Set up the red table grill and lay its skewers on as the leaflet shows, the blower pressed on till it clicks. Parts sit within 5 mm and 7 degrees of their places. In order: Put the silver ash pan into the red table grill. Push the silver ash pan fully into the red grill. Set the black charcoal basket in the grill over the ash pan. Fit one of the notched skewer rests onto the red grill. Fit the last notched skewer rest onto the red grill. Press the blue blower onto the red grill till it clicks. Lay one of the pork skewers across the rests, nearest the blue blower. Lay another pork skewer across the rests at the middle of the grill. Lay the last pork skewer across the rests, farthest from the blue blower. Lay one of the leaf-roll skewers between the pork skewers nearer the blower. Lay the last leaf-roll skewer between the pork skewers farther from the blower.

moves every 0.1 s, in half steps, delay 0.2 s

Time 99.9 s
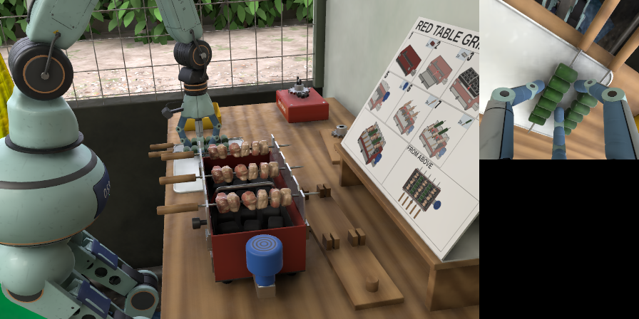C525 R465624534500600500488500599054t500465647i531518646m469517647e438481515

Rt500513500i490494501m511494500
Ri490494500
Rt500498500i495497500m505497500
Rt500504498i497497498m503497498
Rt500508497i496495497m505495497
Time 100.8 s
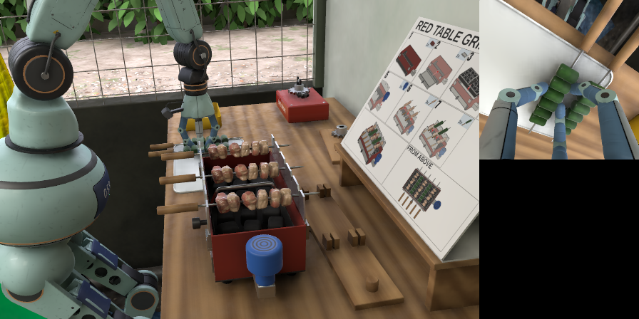C525 R465623535500600500488500599037t500472647i522514646m479514646e438481515

R515438440
R521440418
R523448409i499495499m501494498
R525450406
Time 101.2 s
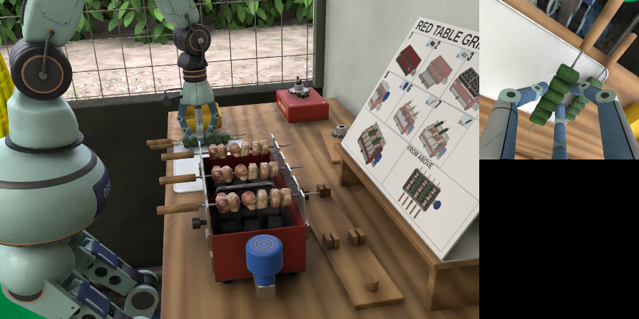C525 R466612528500600500488500599037t500472647i522514646m479514647e429473507

R524450404i496496498m504496498
R525450402
R526452404
R525450402
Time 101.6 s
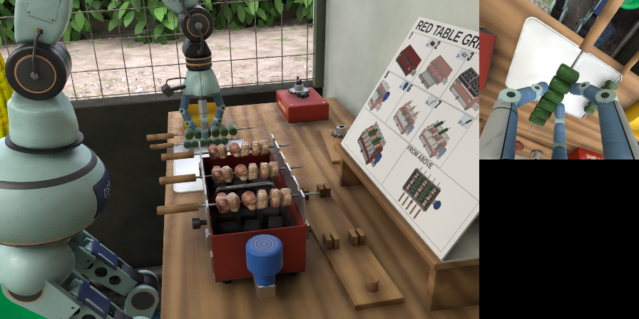C525 R471600507500600501488499599037t500472648i522514646m479514646e420468497

R526450404
R526452404
R525454402
R527460400
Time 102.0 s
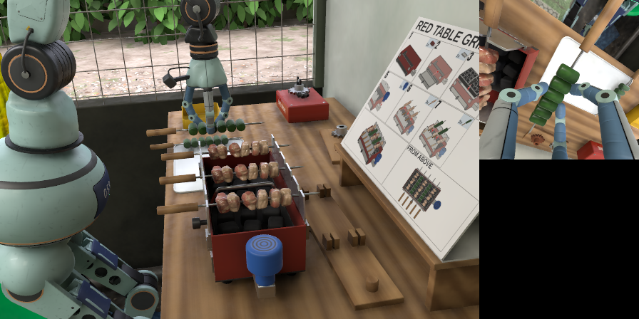C525 R477589486500600500488500599036t500472647i521514646m480514646e414466493

R526470398
R528482395
R529492391
R529498391
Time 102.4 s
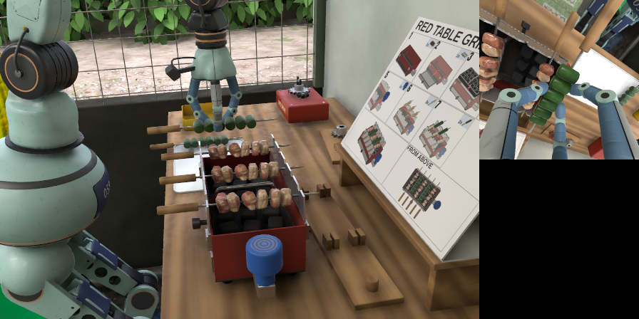C525 R482581464500600500488500599036t500472647i521514646m480514646e416467489

R527502393496500499500
R529506393
R526510398
R521516418
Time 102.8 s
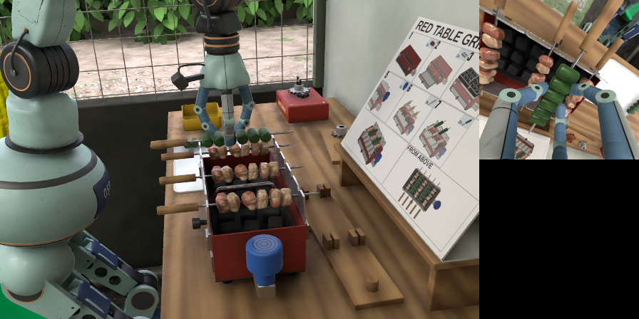C525 R488579441500600499488501599036t500472647i521514646m480514646e425471480

R514518443
R507512471
hold
Ri498495499m502495498
